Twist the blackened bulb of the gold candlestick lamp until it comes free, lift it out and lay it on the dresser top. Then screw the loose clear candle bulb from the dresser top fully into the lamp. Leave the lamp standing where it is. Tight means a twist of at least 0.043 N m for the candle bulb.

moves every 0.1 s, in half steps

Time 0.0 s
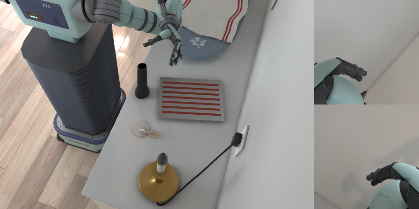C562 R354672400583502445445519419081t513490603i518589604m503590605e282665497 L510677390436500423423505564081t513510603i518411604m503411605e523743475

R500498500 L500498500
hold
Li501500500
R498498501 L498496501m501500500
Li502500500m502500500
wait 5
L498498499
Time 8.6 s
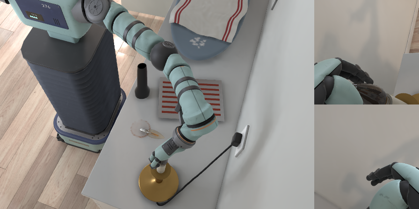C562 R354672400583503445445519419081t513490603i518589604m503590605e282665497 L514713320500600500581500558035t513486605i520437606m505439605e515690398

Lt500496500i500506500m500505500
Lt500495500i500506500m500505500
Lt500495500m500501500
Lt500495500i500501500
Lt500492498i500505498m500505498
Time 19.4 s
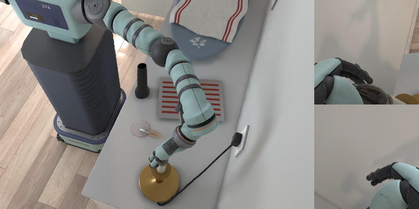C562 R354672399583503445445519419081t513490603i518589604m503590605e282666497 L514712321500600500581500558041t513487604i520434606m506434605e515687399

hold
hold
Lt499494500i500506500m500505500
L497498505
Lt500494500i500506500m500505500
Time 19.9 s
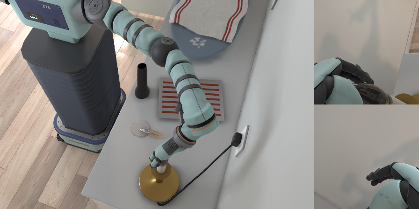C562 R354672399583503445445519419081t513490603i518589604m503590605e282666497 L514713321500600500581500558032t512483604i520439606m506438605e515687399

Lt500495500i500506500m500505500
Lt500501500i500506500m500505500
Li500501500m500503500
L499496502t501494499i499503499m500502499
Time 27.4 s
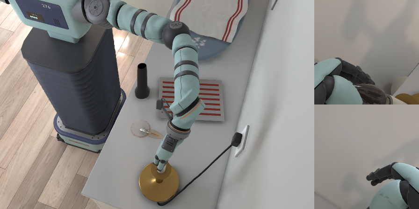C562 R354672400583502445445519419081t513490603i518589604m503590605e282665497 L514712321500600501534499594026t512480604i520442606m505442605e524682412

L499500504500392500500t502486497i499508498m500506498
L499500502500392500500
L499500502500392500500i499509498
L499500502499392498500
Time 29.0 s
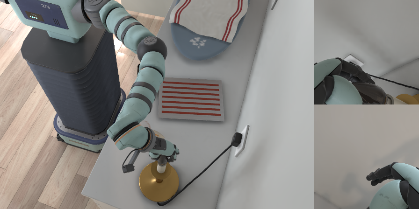C562 R354672400583502445445519419081t513490603i518589604m503590605e282665497 L514711320500600500400500494025t512480604i521442606m505442605e505678392

Le497498497
Lt503486497
hold
hold
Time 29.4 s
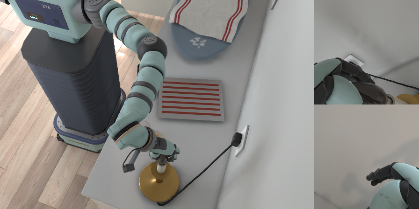C562 R354672400583502445445519419081t513490603i518589604m503590605e282666497 L514711321500600500400500494025t513480604i521442606m505442605e505677392

hold
hold
hold
L502496506
hold
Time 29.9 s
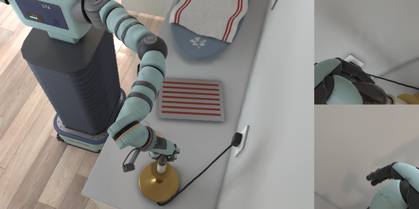C562 R354672400583502445445519419081t513490603i518589604m503590605e282666497 L514711321500600500400500494025t513480604i521442606m505442605e505677392

L499496502
hold
L499494502t502488497m500505498
L499484504t501490498i498508498m500504499
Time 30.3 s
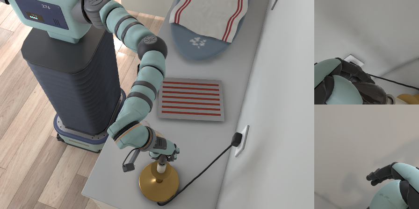C562 R354672400583502445445519419081t513490603i518589604m503590605e282666497 L514710321500600500400500494025t513480604i521442606m505442605e505677392

L499472504t501491498i498507498m500503499
L495460504502502499500t501492498e487480499
L485456504503508497500t501492498i499506498m501502499e484472496
L466470505507516494500t501493498e485474498
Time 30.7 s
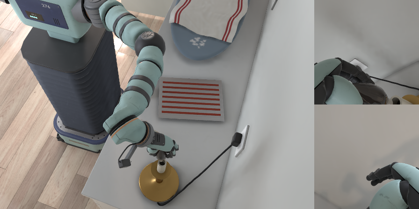C562 R354672400583502445445519419081t513490603i518589604m503590605e282665497 L512702321502600502400502498026t513481604i520442605m505442605e503673392

L448488508510524491500i499505499e487478499
L440496508511528489500t501493499e487480499
L438500507512530491500m500501500e485480498
L442508508514530490500e484488494
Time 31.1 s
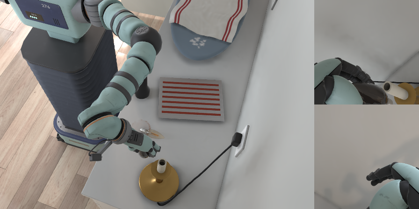C562 R354672400583502445445519419081t513490603i518589604m503590605e282665497 L499703322511599510403509521026t513481604i520442605m506442605e501668392

L451516509514530490500
L457522508512532491500
L460530507512532491500m500502499
L466536505514530490500
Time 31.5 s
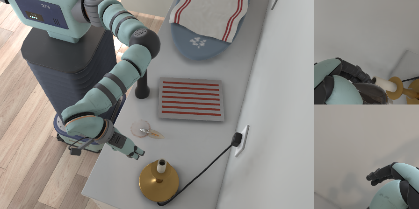C562 R354672400583502445445519419081t513490603i518589604m503590605e282665497 L490709324523596515412514545026t513481604i520442605m505442605e500669391

L470540504514530490500t500494499
L472544505514530490500
L475548507512530491500
L479552506512530491500
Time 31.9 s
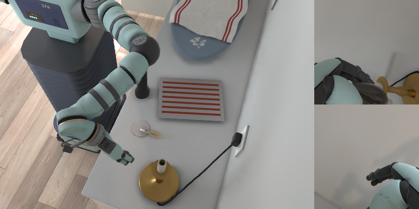C562 R354672400583502445445519419081t513490603i518589604m503590605e282665497 L484720325535592518426515565026t513481604i520442605m505442605e500674390

L483554505514530490500
L483556505514532490500
L483558505512532491500e506542492
L483558505512530491500
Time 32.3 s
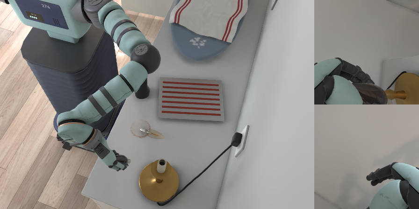C562 R354672400583502445445519419081t513490603i518589604m503590605e282665497 L480733325547587518445513583026t512481604i520442605m505442605e500681388

L485558506512530491500
L485556506511530489500
L483558507511530489500
L483558507512532491500
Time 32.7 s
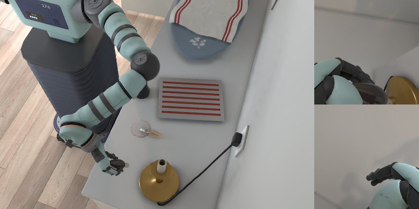C562 R354672400583502445445519419081t513490603i518589604m503590605e282665497 L477747326558580513467508594026t512481604i520442605m505442605e500688387

L483560507514532490500
L485562506512528491500
L487564506511526493500
L491564505507518494500
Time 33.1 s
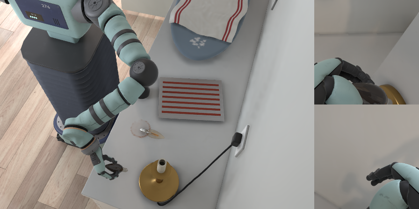C562 R354672400583502445445519419081t513490603i518589604m503590605e282665497 L474761326566575507488501599026t512481604i520442605m505442605e499696386

L495558504503510497500
L499540502
L501524502
L501510502500500500500
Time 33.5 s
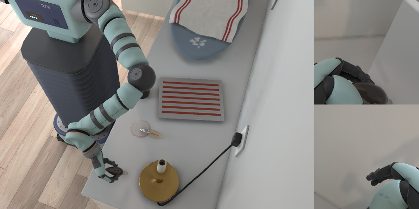C562 R354672400583502445445519419081t513490603i518589604m503590605e282665497 L474770326567574506491500600026t512481604i520442605m505442605e497702385

hold
hold
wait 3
L502496501
hold
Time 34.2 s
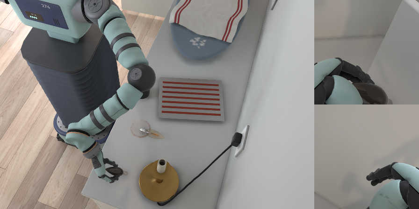C562 R354672400583502445445519419081t513490603i518589604m503590605e282665497 L474770326567574506491500600026t512481604i520442605m505442605e497702385

hold
hold
L498508501
L496518501
L492524502
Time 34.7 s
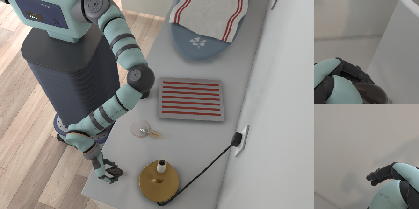C562 R354672400583502445445519419081t513490603i518589604m503590605e282665497 L474772326567574506491500600026t512481604i520442605m505442605e496703384

L490526501
L490524501
L492522502
L496518501e488508495
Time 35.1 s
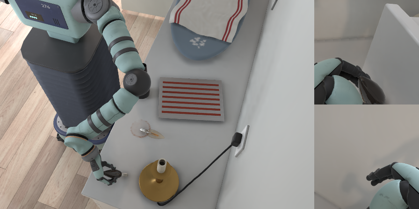C562 R354672400583502445445519419081t513490603i518589604m503590605e282665497 L471778326567574507491500600026t512481604i520442605m505442605e493707383

L499514502
L499506502
hold
hold
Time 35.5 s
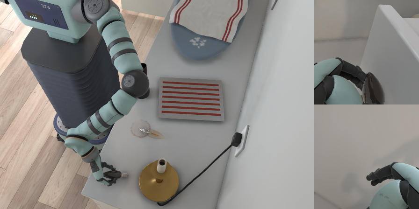C562 R354672400583502445445519419081t513490603i518589604m503590605e282666497 L471781326567574506491500600026t512481604i520442605m505442605e492708383

L501500502
L501502502
hold
Li500504499m500501500
hold
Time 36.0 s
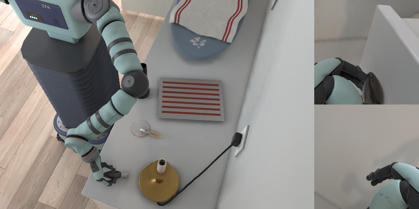C562 R354672400583502445445519419081t513490603i518589604m503590605e282666497 L471781326567574506491500600026t512481604i520442605m505442605e492708383

hold
L502502501
L502504501
hold
Lt503493498
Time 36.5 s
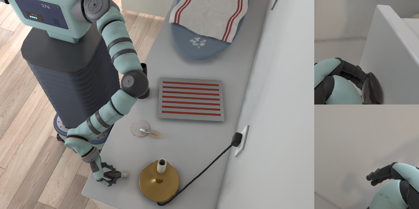C562 R354672400583502445445519419081t513490603i518589604m503590605e282666497 L471781326567574506491500600026t511481604i520443605m505442605e492709383

hold
hold
L502498501
hold
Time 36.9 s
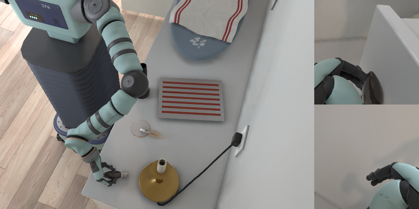C562 R354672400583502445445519419081t513490603i518589604m503590605e282666497 L471781326567574506491500600027t512481604i520442605m505442605e492709383

hold
hold
L501498502
hold
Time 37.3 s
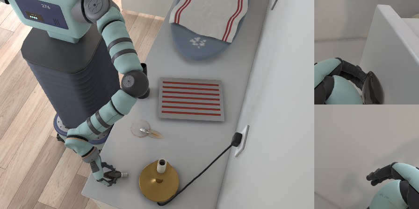C562 R354672400583502445445519419081t513490603i518589604m503590605e282666497 L471781326567574506491500600027t513481604i520442605m505441605e492709383

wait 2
Lt502493499
Lt501497500i500502500m500501500
Lt500501500i500499500m500499500
hold
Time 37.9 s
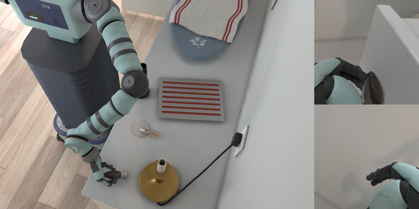C562 R354672400583502445445519419081t513490603i518589604m503590605e282666497 L471781326567574506491500600028t512482604i520442606m505441605e492708383

Lt500502500i500498500m500498500
Lt500502500i500498500m500497500
Lt500503500i500496500m500496500
Lt500509500i500489500m500491500
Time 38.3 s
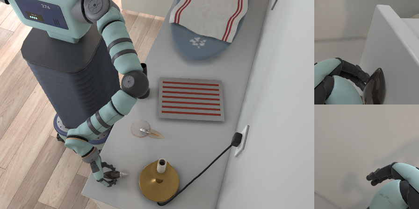C562 R354672400583502445445519419081t513490603i518589604m503590605e282666497 L471781326567574506491500600033t512484604i520439606m505438605e492709383

Lt500510501i500488500m500490501
Lm500492500
hold
hold
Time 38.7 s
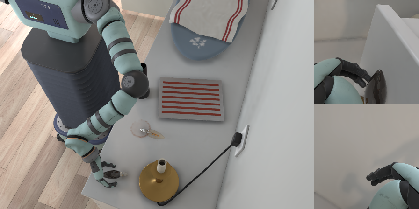C562 R354672400583502445445519419081t513490603i518589604m503590605e282666497 L471781326567574506491500600054t512494605i520428606m505428605e492709383

Lm500499500
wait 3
L501496502
L499490502
L496482501
L497462505501500502500
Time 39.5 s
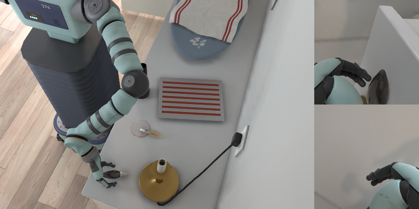C562 R354672400583502445445519419081t513490603i518589604m503590605e282666497 L470780326567574506491500600054t512494605i520427606m505427605e492708383

L499438511501502504500
L518434528503506512500
L545442550506510521500
L563452564508514529500
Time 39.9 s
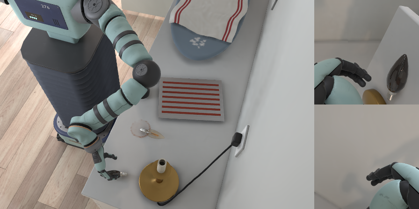C562 R354672399583502445445519419081t513490603i518589604m503590605e282666497 L474767332560580505496497600054t512494605i520427606m505427605e505698389

L571458570510514530500
L573464571511514532500
L572470572511514532500
L570476574510516530500
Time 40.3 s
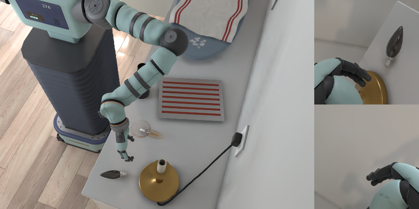C562 R354672400583502445445519419081t513490603i518589604m503590605e282666497 L490760347540592506509490599054t512494605i520427606m505427605e525684412

L571484576508516531500
L571492578509514533500
L571500578511514532500
L565502569510514528500e504464576
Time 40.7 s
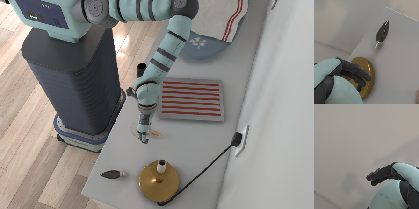C562 R354672400583502445445519419081t513490603i518589604m503590605e282666497 L504759364518598509524487596054t512494605i520427606m505427605e531671435

L555502557507510525500e501478558
L540500541505506517500
L526500526503504510500
L512498513502504506500
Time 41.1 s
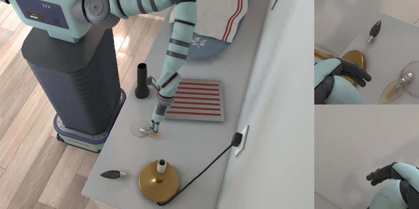C562 R354672400583503445445519419081t513490603i518589604m503590605e282665497 L513760373505599511531488594054t512494605i520427606m505427605e531668445

L504498505
hold
hold
L498498501t500501500
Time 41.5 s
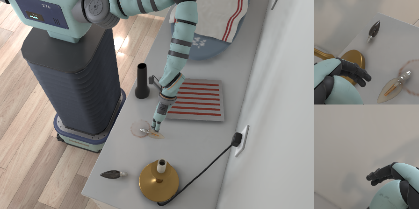C562 R354672400583502445445519419081t513490603i518589604m503590605e282665497 L514760374504599512532487594054t512494605i520427606m505427605e531668445

L495508497
L490520492t501497500i500502500m500502500
L484538486500502500500t501500500
L478550481t500498500
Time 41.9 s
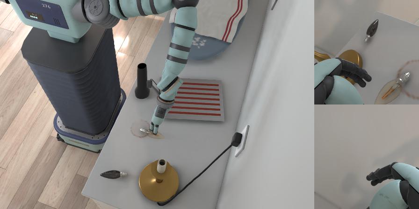C562 R354672400583502445445519419081t513490603i518589604m503590605e282665497 L512765372504599512533487594052t513494605i520429606m505429605e531670440

L483548484498502501500t500498500i500501500m500502500
L489540491t500500499m500501500
L493536498t500500499i500501500m500501500
L499532502t500495500i500503500m500503500
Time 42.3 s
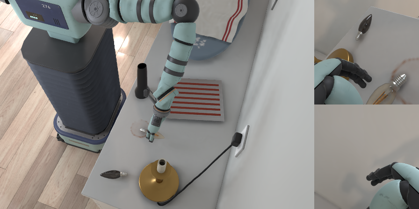C562 R354672399583503445445519419081t513490603i518589604m503590605e282665497 L509776369504599512534488593050t513493604i520430606m505430605e531675431

L501526504t500499500i500500499m500499500
L501520502i500499500
L501510502m500498500
hold
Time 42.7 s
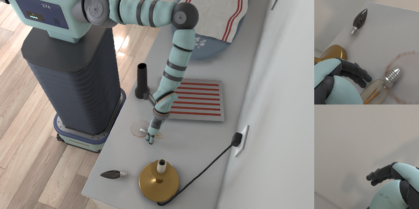C562 R354672400583503445445519419081t513490603i518589604m503590605e282665497 L509781369504599511534488593049t513491604i520429605m505429605e531678428

hold
hold
Lt500494500i500505500m500505500
hold
Li500505500m500505500
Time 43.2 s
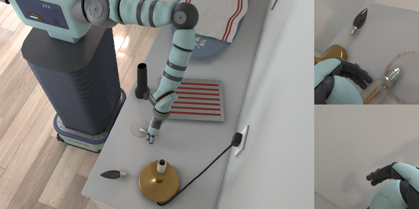C562 R354672400583502445445519419081t513490603i518589604m503590605e282665497 L509781369504599511534488593041t513487604i520433606m505433605e531678428

Lt500496500i500505500m500505500
Lt500496500i500505500m500505500
Lt500496500i500506500m500505500
Lt500496500i500506500m500505500
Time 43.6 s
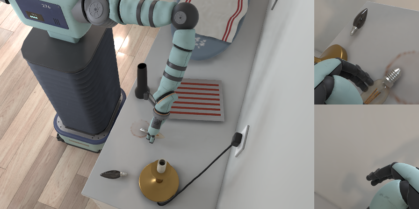C562 R354672400583503445445519419081t513490603i518589604m503590605e282665497 L509781369504599511534488593031t513483604i520439606m505439605e531678428

Lt500496500i500506500m500505500
Lt500501500i500506500m500505500
Lt500498499i500502499m500501499
Lt501491499i499504499m500502499
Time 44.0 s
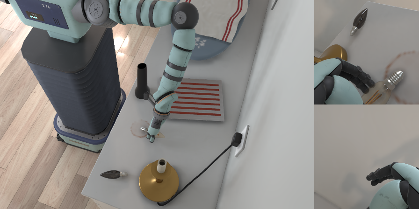C562 R354672400583503445445519419081t513490603i518589604m503590605e282665497 L509781369504599511534488593029t513484604i520443606m505442605e531678428

Lt501483496i499505498m500504498
Lt501483496i499507498m500506498
Li499509498m500507498
hold
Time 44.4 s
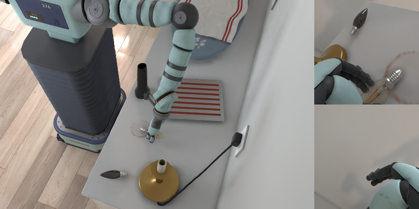C562 R354672400583503445445519419081t513490603i518589604m503590605e282665497 L509781369504599511534488593026t513481604i520442606m506442605e531678428

hold
L499484502
L499468502499500498500
L499448502500498492500
